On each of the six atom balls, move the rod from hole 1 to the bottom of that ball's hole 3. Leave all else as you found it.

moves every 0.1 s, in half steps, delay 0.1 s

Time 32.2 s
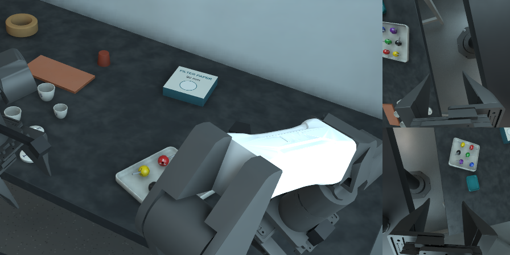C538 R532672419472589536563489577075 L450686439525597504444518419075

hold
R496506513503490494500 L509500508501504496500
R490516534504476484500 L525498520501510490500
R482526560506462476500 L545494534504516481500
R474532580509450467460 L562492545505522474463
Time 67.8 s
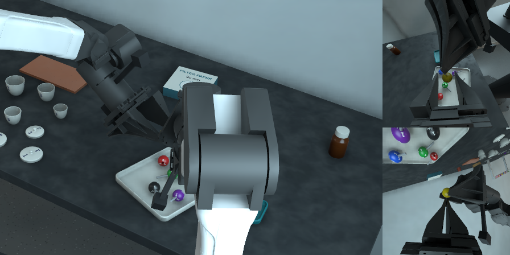C538 R504679478488529595409460501003 L504682477570558458442512420038

R483530503482466423500 L456486541508496491500
R477536504480454407500 L459488541510496490500
R475538501480446402500 L457488542510496490500
R475538501480440404500 L460488542510496490500
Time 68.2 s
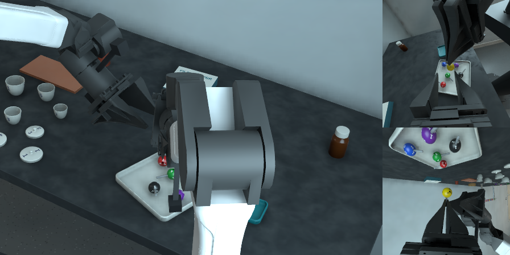C538 R501684479485543589401500484003 L496680484573557462444517419038

R475536501482436406500 L462486544508496488500
R473536502483430410500 L469490539510496487500
R476536502482426411500 L473492532511498488500
R475536501482424417500 L482494519510496490500
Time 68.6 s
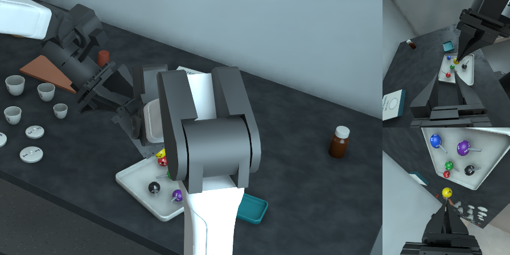C538 R496690479483562576433549445003 L489679492577555468448525418038

R475536501482420420500 L493494507508496491500
R475536501484416424500 L499494501507496490500
R477538501485414428500 L501494499508496488500
R483540501485424442500 L504496496510496490500
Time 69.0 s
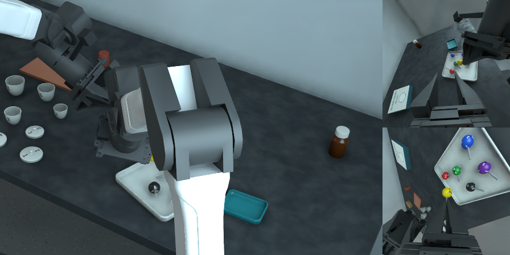C538 R491697480485579560500560420003 L487679495581552473452532419038

R487544499487438458500 L503498497510496493500
R492546500492462476500
R496546502497482489500
R497538503 L503498500501500499500
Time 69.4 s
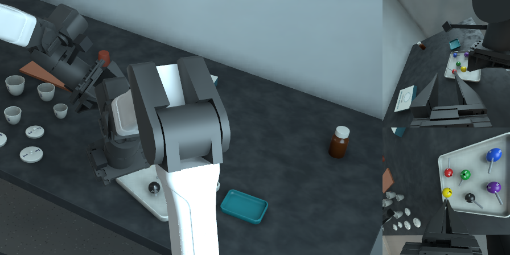C538 R489705480488587548548548426003 L487679494584550477455539420038

R499530501
R499518501
R499510501
R500508500
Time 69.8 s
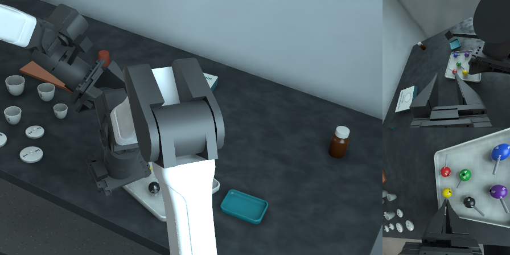C538 R488710480488587548550547427003 L487679494584550477455539420038

hold
hold
hold
R500500500500500500500
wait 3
R500502500500500500515
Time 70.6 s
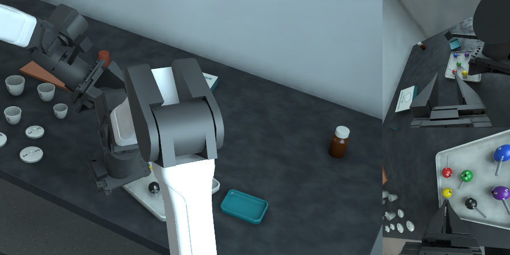C538 R488710481488586549550548428003 L487679494584550477455539420038

hold
hold
hold
hold
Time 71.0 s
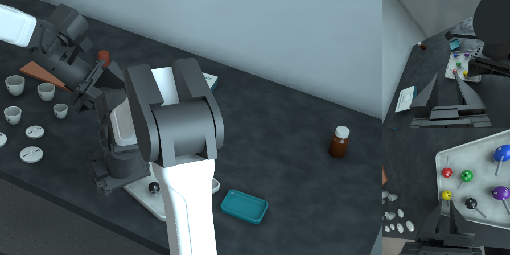C538 R488710481488586549550548428018 L487679494584550477455539420038

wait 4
R500492489497500500500
R499484480496502499500
R496474472
R498470470500502503500
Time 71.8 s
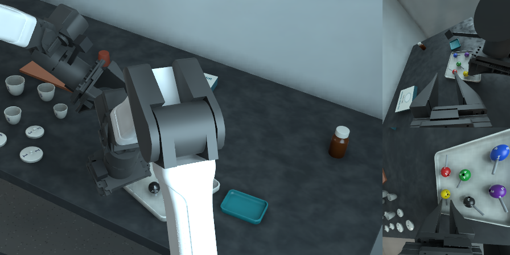C538 R488709479488587548550547427018 L487679494584550477455539420038

R518466475500502511500 L505500494499504499500
R543466480501504523500 L511502486499510499500
R567480481500506533500 L518500481499516499500
R583496479500506535500 L523500478500518500500
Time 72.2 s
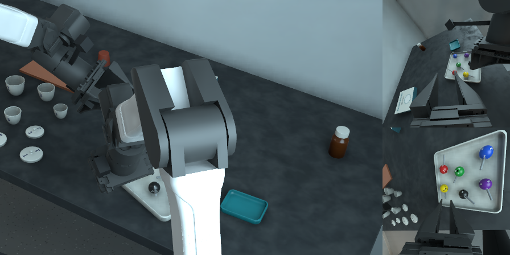C538 R491703475484586548546550426018 L488679493584549475453539421038

R590502483500506538500 L523498478500518500500
R590502486501506537500 L522500477499518499500
R575504488501506531500 L516500480499514499500
R558508488499504524500 L512500484499512499500
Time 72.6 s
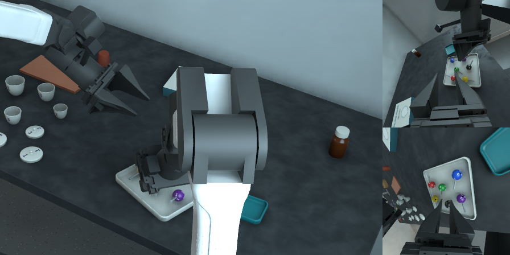C538 R508703472466580549529558424018 L492679490580549466445540427038

R531504493 L508500488
R514502497500500506500
hold
hold
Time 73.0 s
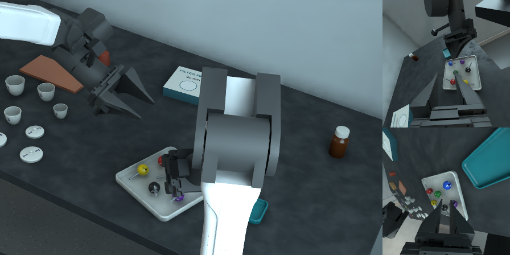C538 R515704470459576550521561423018 L494679488579549463442540429038

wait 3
R495510506
R492518512
R494522519500500500500
R495524523
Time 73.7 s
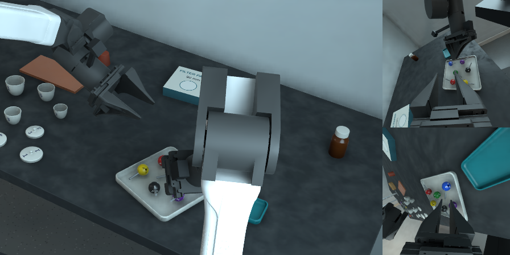C538 R515705471458577549521560423018 L494679488579549463442540429038

R496520519
R499514513
hold
hold
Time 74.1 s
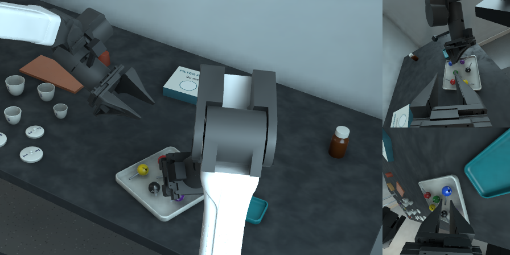C538 R514709474458577549521561423018 L494679488579549463442540429038

hold
R500502503500502500482
hold
hold
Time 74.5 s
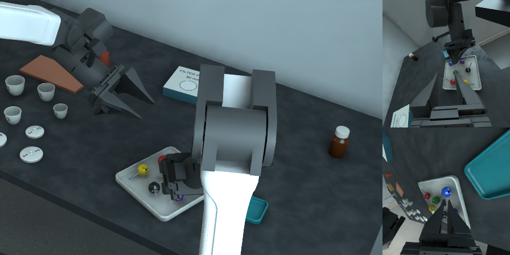C538 R514709474458577549521561423003 L494679488579549463442540429038

hold
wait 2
R504480501
R504462501499506501500
R503458503492526514500 L503500497500500500500
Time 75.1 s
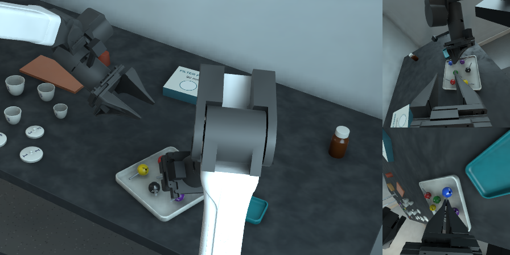C538 R514707474458577549521560423003 L494679488579549463442540429038

R504470504484554532500 L505500494
R506478503476576549500 L507502493
R506478500472588559500 L508502491501498501500
R503476503472592565500 L510502490
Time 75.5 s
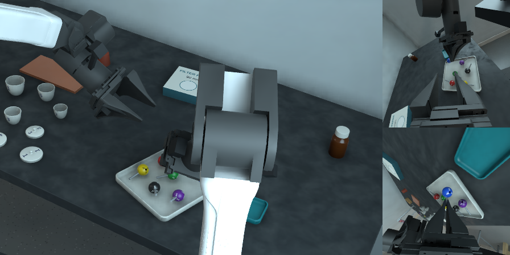C538 R515702475460574555479551416003 L495679486579549462442539429038

R499476504474592569500 L510502490
R496478502475590573500 L510504490
R493478502475588576500 L510502490
R493478502476584579500 L510502490
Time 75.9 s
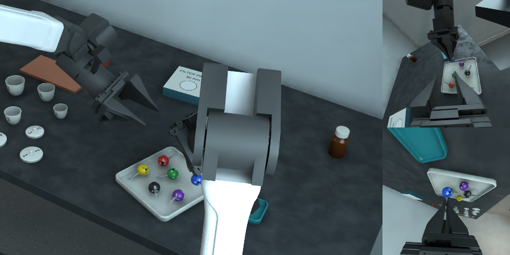C538 R515699474464567565419512442003 L497680484579549463442539429038

R494478503476582581500 L511500491500500500500
R494478503477580583500 L511502491
R493478504479578584500 L511502491
R492476506481576587500 L511504491
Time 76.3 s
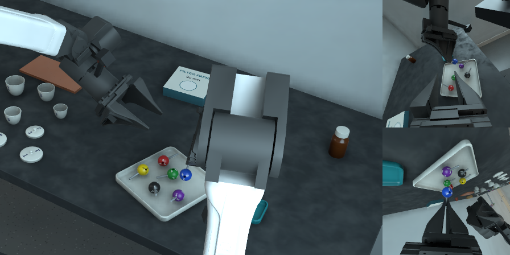C538 R514695475468560573409459494003 L498681482579549462442539429038

R492476506482574590500 L511502491
R493478504482572593500 L510502490
R493480502483570594500 L510502490
R492478503485566595500 L510502490
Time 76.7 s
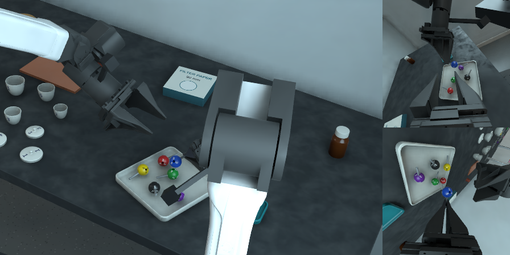C538 R512692475472553580455419537003 L500682480579549462441539429038

R490476505487562592500 L510502490
R492480506490552581500 L510502490
R496486504493538562500 L508502494
R497492503497522535500 L506500497
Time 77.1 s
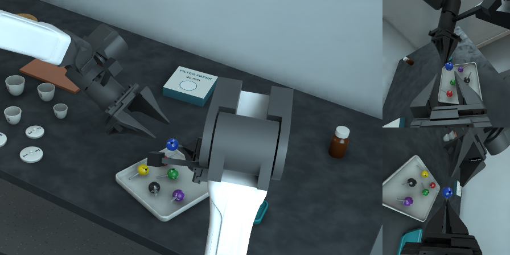C538 R510688476476545586520416550003 L502682478579549462441539429038

hold
hold
hold
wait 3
L508502494499494499500
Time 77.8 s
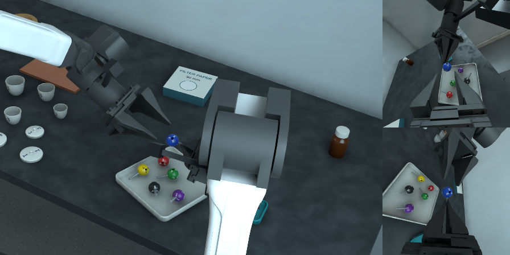C538 R510688476476543587532419549003 L502682478579549462441539429038

L514506485496490499500
L521506481493486496500
L526504484491486495500
L526502486493488496500
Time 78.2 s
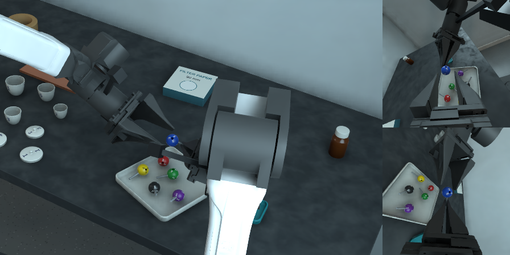C538 R510688476476543587532419549003 L505684475582546465447537424038

L520500491494490497500
hold
L506498500500498500462
hold
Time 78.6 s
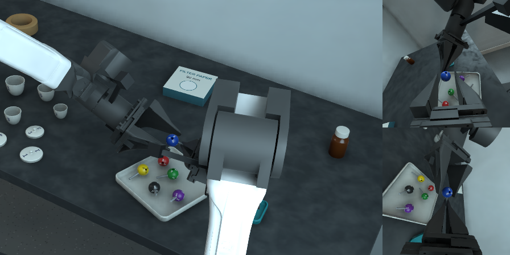C538 R510688476476543587532419549003 L508684473584544468451535420038

hold
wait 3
R513510498496506499500 L497498500499500499500
R524520498493510496500 L494498500497504497500
R528526499491514495500 L494494497
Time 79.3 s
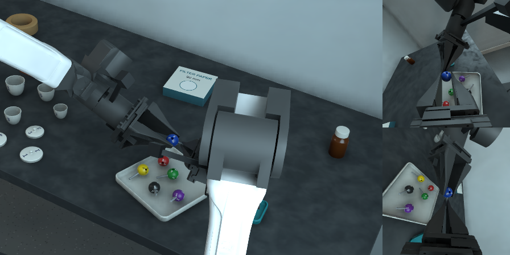C538 R511688476477543587532419549003 L508684474584544468451535420021

R535528500490516493500 L494488495496506496500
R540530502488518492500 L493486493
R545532501488520492500 L493484493
R545534501487520490500 L491484492496508496500
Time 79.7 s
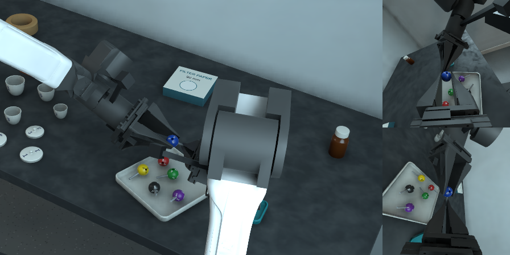C538 R512688476478544587532419549003 L508684474584544468451535420021

R542532502487520490500 L493484490
L497486492497506494500
R511510500
hold
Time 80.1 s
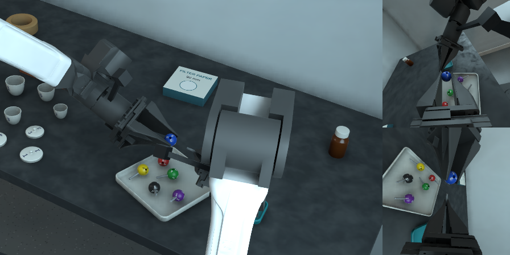C538 R517692476487549586534420550003 L507683473583542465449534421021

hold
R510498504498494487500 L503496497524508492500
R520492508498482476500 L504498496552518486500
R529484513495472465500 L503500500581526478500
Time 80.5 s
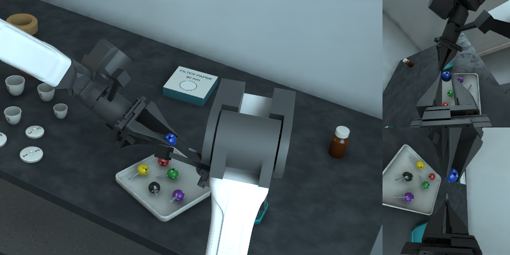C538 R518692476488550586531420551003 L507683472583542464448538423021

R533478517493466458500 L503500500598534474500
R532474524491460454500 L503500503609538471500
R526474527491458454500 L502500507611538473500
R517472535493456452500 L502500507612540477500
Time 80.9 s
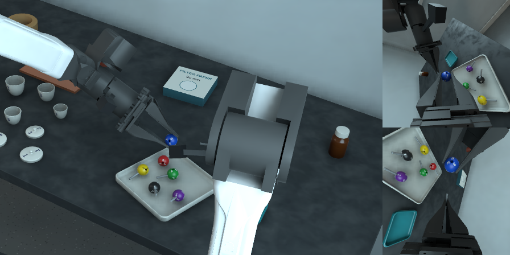C538 R524689480485557581499418557003 L507683472584547474447579470021

R505472535493456452500 L503500506613540480500
R498470537493454455500 L503500506613540482500
R490470537493452455500 L502500507613540485500
R477472536494450456500 L502498507614540487500
